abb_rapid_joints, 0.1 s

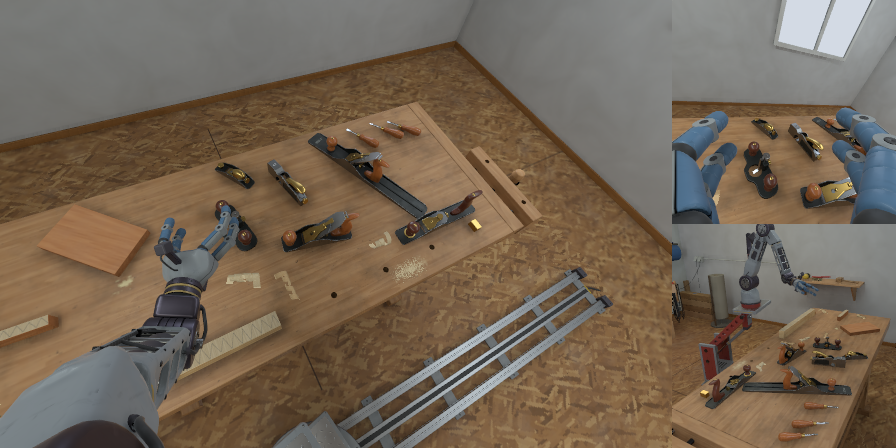R joints 6 18 142 33 -59 62, 724 -172 361, 80 -55 -23, -49 -83 28, 106, tips 18 -63 147, 18 59 147, -18 59 147, -18 -59 147. Torso joints 555. Base. Camera 351 -156 948, 31 -37 -87, -61 -78 11
MoveAbsJ [5.8,17.7,141.7,33.2,-58.8,62.0], vmax, fine, tool0;
g_MoveTo 106.0;
Set_thumb [18.4,-62.6,147.1];
Set_index [18.4,59.4,147.3];
Set_middle [-18.4,59.4,147.3];
Set_ring [-18.4,-59.4,147.3];
Set_torso [555.2];
Set_base [0.0,0.0,0.0];

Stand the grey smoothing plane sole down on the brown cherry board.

MoveAbsJ [5.2,21.7,137.9,44.8,-58.8,60.6], vmax, fine, tool0;
g_MoveTo 90.9;
Set_thumb [18.4,-61.6,146.1];
Set_index [18.4,60.4,146.3];
Set_middle [-18.4,60.4,146.3];
Set_ring [-18.4,-60.4,146.3];
